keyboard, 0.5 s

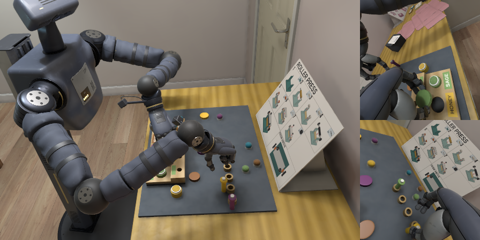R 62 736 707, 0 100 0, 84 0 55, 35, tips 15 22 124, 24 72 125, 6 72 125, -10 40 66, -21 39 60. L -130 746 816, 0 100 1, -41 -1 91, 31, tips 15 -23 124, 24 -69 125, 6 -69 125, -10 -42 56, -22 -42 51. Base. Camera 848, -5 61 79, 100 9 0

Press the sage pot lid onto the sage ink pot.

R> d13 f19 s23 e2 L> a6 f33 s54 e3 x15
